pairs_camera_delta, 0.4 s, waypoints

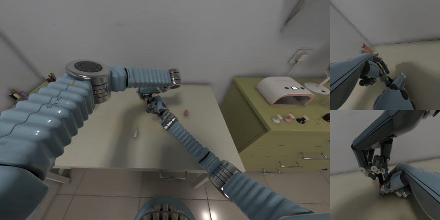R -96 -34 687, -74 27 62, 21 -78 59, 0, tips 18 73 128, 17 108 128, 7 65 80, -9 64 58, -22 62 51. L -101 -68 655, 0 67 74, 90 33 -30, 26, tips 16 -68 126, 26 -110 128, 7 -110 127, -9 -62 70, -21 -61 61. Camera 510, 0 -67 -74

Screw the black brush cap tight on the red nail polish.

R: position x=+0 y=+1 z=+1 rotation rx=-0.1 ry=+0.1 rz=-0.1 thumb thumb_x=+0 thumb_y=+18 thumb_z=-6 index index_x=+3 index_y=-22 index_z=-5 middle middle_x=+1 middle_y=+0 middle_z=-4 ring ring_x=+0 ring_y=+0 ring_z=+0 little little_x=+1 little_y=+0 little_z=+0 | L: position x=-1 y=+2 z=-1 rotation rx=-0.1 ry=-1.7 rz=-1.7 grip=-2 thumb thumb_x=+0 thumb_y=-1 thumb_z=+1 index index_x=+0 index_y=+3 index_z=+0 middle middle_x=+0 middle_y=+3 middle_z=+0 ring ring_x=+0 ring_y=-1 ring_z=+1 little little_x=+1 little_y=+0 little_z=+2
